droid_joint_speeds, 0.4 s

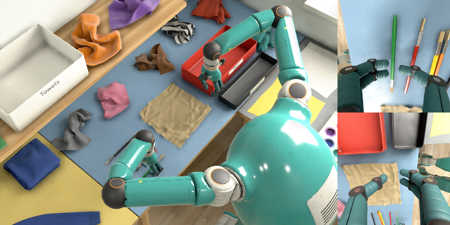R joints 130 77 -92 123 -74 80 71, 428 -180 136, -2 0 -100, -100 0 2, 27, tips 0 -22 146, 12 21 147, -12 21 147. L joints 118 80 -102 126 -92 66 72, 425 229 21, 1 0 -100, 100 3 1, 18, tips 0 18 130, 12 -17 130, -12 -17 130. Torso joints 362. Base. Camera -223 768 1614, 39 -41 -82, -76 -65 -4

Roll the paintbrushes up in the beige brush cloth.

[0.00, 0.00, 0.00, 0.00, 0.00, 0.00, 0.00, 0.79, 0.000, 0.000, 0.000, 0.000, 0.000, 0.000, 0.000, 0.000, 0.000, 0.00, -0.02, -0.08, -0.01, -0.04, -0.09, 0.01, 0.85, 0.000, 0.000, 0.000, 0.000, 0.000, 0.000, 0.000, 0.000, 0.000, 0.001, 0.000, 0.000, 0.000]
